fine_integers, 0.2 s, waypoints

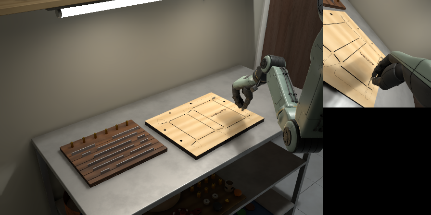R 527 -226 85, 1 -19 -98, 100 9 0, 0, tips 20 48 148, 30 65 149, 9 64 150, -14 52 68. Camera -299 771 798, 71 -49 -50, -57 -82 -1
52708,-22566,8459,20197,22108,-1983,0,1953,4799,14839,3038,6514,14930,855,6391,14971,-1417,5217,6774

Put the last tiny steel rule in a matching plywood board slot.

52419,-24959,7155,20108,22025,-2178,5,2050,5784,14561,2975,6191,14793,788,5807,14686,-1421,5225,6776
